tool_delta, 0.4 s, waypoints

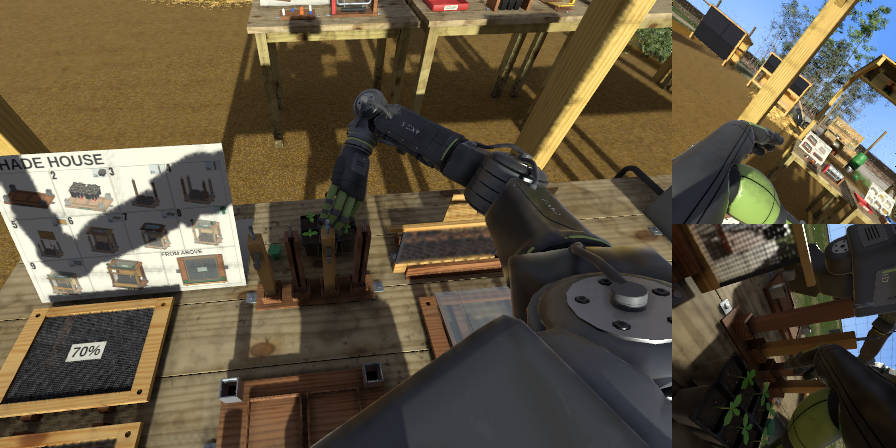R -7 494 438, -55 82 -15, 13 -9 -99, 96, tips 15 -12 123, 21 106 124, 4 106 125, -13 107 122, -28 104 102. L -503 85 171, 62 14 78, 76 17 -63, 96, tips 15 12 123, 21 -106 124, 4 -106 125, -13 -107 122, -28 -104 102. Base. Head -31 51. Camera 606, 0 77 63, 100 0 0

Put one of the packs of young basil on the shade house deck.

R525491556500499501500 L500500500 B500500500 E501500
